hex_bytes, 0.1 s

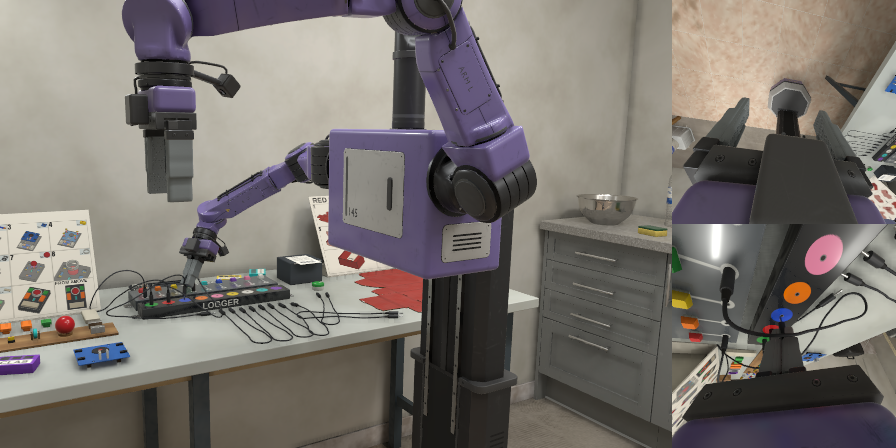R -409 423 1592, -24 83 -50, 90 0 -43, 5. L -211 75 740, 0 100 0, -50 0 87, 94. Base. Camera 503, 0 16 99, 100 -1 0

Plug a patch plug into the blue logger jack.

80080A7F17EF81280DFFF800800800800800800000800800800
